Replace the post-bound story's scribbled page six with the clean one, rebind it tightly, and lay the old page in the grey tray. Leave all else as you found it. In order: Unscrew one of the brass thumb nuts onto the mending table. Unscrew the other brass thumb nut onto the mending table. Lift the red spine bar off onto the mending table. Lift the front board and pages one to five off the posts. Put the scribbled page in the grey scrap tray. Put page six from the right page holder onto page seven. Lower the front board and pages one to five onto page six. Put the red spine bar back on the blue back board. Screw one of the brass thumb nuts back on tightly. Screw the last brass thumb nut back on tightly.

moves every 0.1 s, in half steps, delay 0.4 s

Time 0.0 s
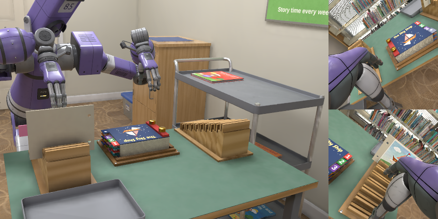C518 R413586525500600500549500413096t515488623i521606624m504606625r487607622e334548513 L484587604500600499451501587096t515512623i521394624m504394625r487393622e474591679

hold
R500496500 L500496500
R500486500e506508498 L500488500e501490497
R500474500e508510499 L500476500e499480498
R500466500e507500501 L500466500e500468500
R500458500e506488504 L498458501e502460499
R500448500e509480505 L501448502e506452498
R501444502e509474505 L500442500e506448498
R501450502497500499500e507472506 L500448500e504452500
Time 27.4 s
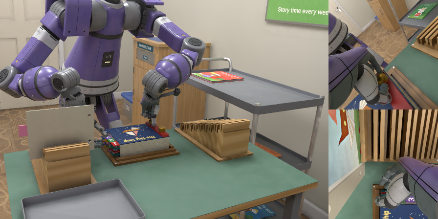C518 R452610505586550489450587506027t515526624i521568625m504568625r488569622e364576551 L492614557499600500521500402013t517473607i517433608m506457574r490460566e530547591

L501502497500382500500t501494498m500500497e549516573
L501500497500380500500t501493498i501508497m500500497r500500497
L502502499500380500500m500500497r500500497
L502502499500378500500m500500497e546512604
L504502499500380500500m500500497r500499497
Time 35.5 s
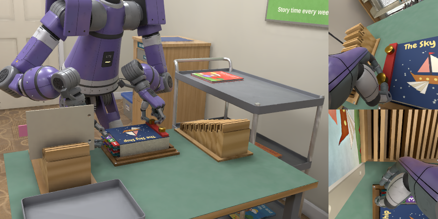C518 R452610505586550489450587506027t515526624i521568625m504568625r488569622e364576551 L493614557499600499412500547011t518471606i518435607m506455563r490457556e500592634

L500502500500538500500t500503500i500497500
L501502497501584502500t499504500i499497500e583474546
L502500499501612502500t499502500i499497500m500500501r500500501
L502500499501618502500m500501505r500502505e621436548
L499500498499620503500m500501506r500503506
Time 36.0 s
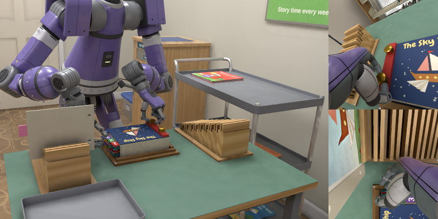C518 R452610505586550489450587506027t515526624i521568625m504568625r488569622e364576551 L493614557500600500413500549014t518473606i518434607m506455563r490457556e501592635

L499498498500622504500m500500506r500502507
L500498500500620504500m500500505r500501505
L501498497500618504500m500501505r500500503
L501496497500616504500r500500502
L500496496500614504500m500500502
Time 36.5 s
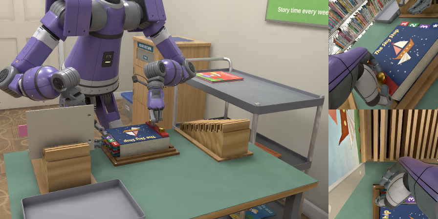C518 R452609505586550489451587506027t515526624i521568625m504568625r488569622e364576551 L492614557501600501500499600018t517476606i517430607m506456568r490460561e527579646

L499496496500616504500m500500501
L497498499499618503500
L497496499499622503500
L497496499501622502500m500500501
L497496499501622502500r500500501
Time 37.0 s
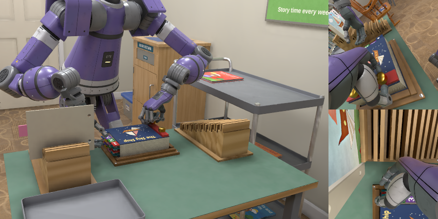C518 R452610505586550489450587506027t515526624i521568625m504568625r488569622e364576551 L492614557500600500587500549018t517476606i517430607m506456573r490460565e543561635

L498498501500624500500
L498498501502622499500e456468408
L498498501502622499500e462450410
L500498500502592499500e473450433
L502498499501546497500
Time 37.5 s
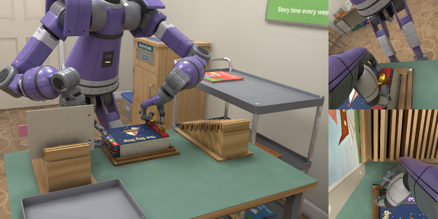C518 R452610505586550489450587506027t515526624i521568625m504568625r488569622e364576551 L492614557499600499583500444018t517476606i517430607m506456574r490460566e538557610

L502500499499512498500
hold
hold
Lt501495500i501505500
L498500501500498500500
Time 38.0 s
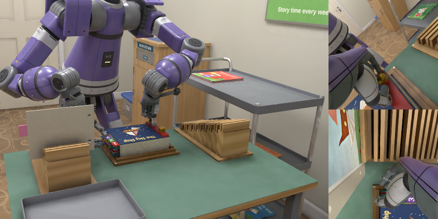C518 R452610505586550489450587506027t515526624i521568625m504568625r488569622e364576551 L492614557500600500520500402018t517476606i517430607m506456574r490460566e530548591

Lt500496500
L500500500500498500500t499501500i500505500
L500500500500496500500t499503500i499500500
L500500500500488500500t500499499i500502499m500500499r500500499
L499500498500450500500t501495498i501505497m500500497r500500497
L501500497500406500500t501493498i502507497
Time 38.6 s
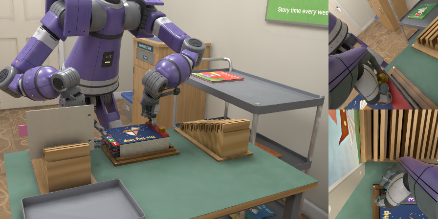C518 R452610505586550489450587506027t515526624i521568625m504568625r488569622e364576551 L492614557500600500521500402012t518473606i518434608m506456574r490460566e530548592

L502500499500386500500t500496499i501505498m500500497r500500497e549516573
L502500499500382500500t500494499i501508498m500500497r500500497
L502502499500380500500t501493498i501508497m500500497
L502502499500378500500m500500497r500500497e544514603
L504502499500380500500m500500497r500499497
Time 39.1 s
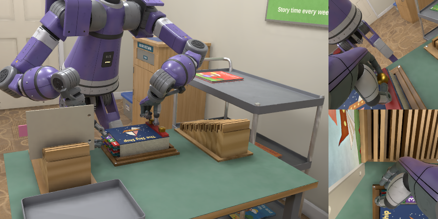C518 R452610505586550489451587506027t515526624i521568625m504568625r488569622e364576551 L491614557500600500546500411011t517472606i518435607m506456573r490460564e534551598

L504504499499378498500m500500497
L501504502499382498500m500500497r500499497e502532601
L501504502498388501500e467572600
L501504502499386498500m500499497r500499498e448582586
L501504502499386498500
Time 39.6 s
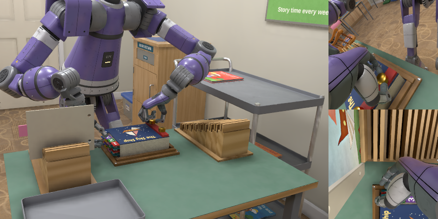C518 R452610505586550489451587506027t515526624i521568625m504568625r488569622e364576551 L492614556500600501599500512011t517472606i518435607m506456568r490460560e545554622

L501506502499382498500
L499504503499378498500
L499504503501378497500
L498504501501378497500
L498504501500378496500
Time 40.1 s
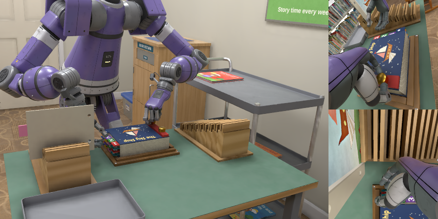C518 R452609505586550489451587506027t515526624i521568625m504568625r488569622e364576551 L493613557499600500539500592011t517472606i518435607m507455563r490458556e538568644

L498502501501380497500e380550436
L496502501501420497500
L496502501501466497500
hold
hold
